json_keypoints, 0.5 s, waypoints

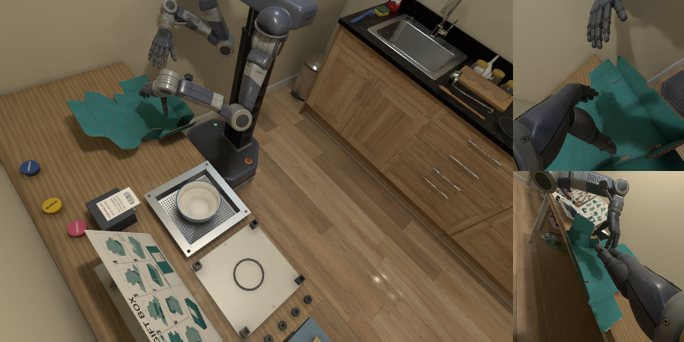R 289 -168 894, 23 25 -94, 63 70 34, 29, tips 62 99 77, 27 141 100, 4 146 109, -17 139 104, -39 120 89. L 445 28 891, 0 -1 -100, 1 100 -1, 96, tips 15 13 123, 21 -106 124, 4 -106 126, -13 -107 122, -28 -104 102. Base. Camera 866 847 1814, -49 -30 -82, -74 64 21
{"right": {"points": [260.9, -198.4, 1007.0, 273.2, -185.4, 885.8, 304.3, -151.2, 902.6], "thumb": [61.7, 99.4, 77.4], "index": [26.9, 141.0, 99.7], "middle": [4.3, 146.2, 108.7], "ring": [-17.0, 138.6, 104.0], "little": [-38.9, 119.8, 88.7]}, "left": {"points": [444.5, 29.2, 1010.5, 445.2, 86.0, 890.0, 444.0, -30.0, 891.1], "thumb": [15.2, 12.6, 122.9], "index": [21.5, -105.7, 123.9], "middle": [4.2, -106.2, 125.6], "ring": [-12.7, -107.2, 121.7], "little": [-28.1, -104.2, 102.3]}, "base": [0.0, 0.0, 0.000]}

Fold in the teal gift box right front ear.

{"right": {"points": [260.9, -198.5, 1007.0, 282.4, -175.3, 890.8, 295.0, -161.4, 897.6], "thumb": [34.1, 79.1, 95.0], "index": [28.7, 112.2, 120.6], "middle": [5.4, 38.7, 67.9], "ring": [-10.2, 36.8, 60.4], "little": [-22.2, 36.4, 57.8]}, "left": {"points": [444.5, 29.1, 1010.3, 445.2, 85.9, 889.7, 444.0, -30.1, 890.8], "thumb": [15.7, 11.7, 123.3], "index": [21.4, -105.7, 123.9], "middle": [4.2, -106.1, 125.7], "ring": [-12.6, -106.5, 121.1], "little": [-28.3, -104.1, 102.1]}, "base": [0.0, 0.1, 0.000]}
